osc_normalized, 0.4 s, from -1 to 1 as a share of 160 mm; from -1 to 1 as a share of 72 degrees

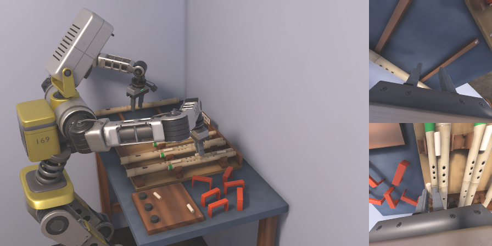R 501 -173 109, 17 0 -99, -2 100 0, 11. L 443 364 95, -7 15 -99, -90 -44 0, 42. Base. Camera -226 -1457 988, 41 79 -45, 89 -46 0

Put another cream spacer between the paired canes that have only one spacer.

[0.439, 0.414, -0.006, -0.006, -0.001, -0.051, 0.87, -0.144, 0.533, -0.016, 0.002, 0.001, 0.442, 0.24, 0.000, 0.000, 0.000]
